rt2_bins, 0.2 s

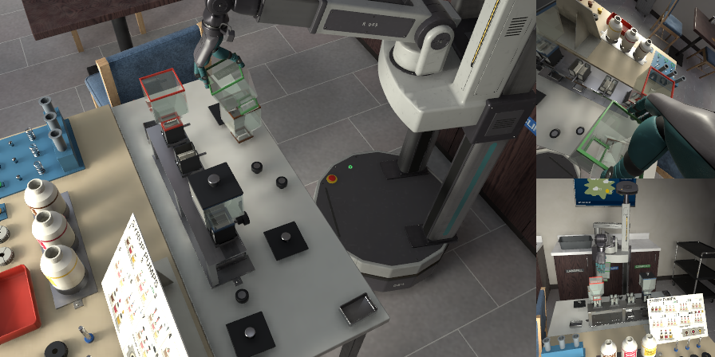R 636 58 390, -45 -3 -89, 89 7 -45, 93, tips 15 -10 122, 22 101 120, 4 99 123, -12 100 120, -28 96 101. Base. Camera 676 1121 1322, -9 -59 -80, -99 16 -1

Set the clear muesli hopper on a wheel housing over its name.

0 128 128 128 128 128 128 35 128 128 128 128 128 128 128 128 128 128 128 128 128 128 128 123 143 128
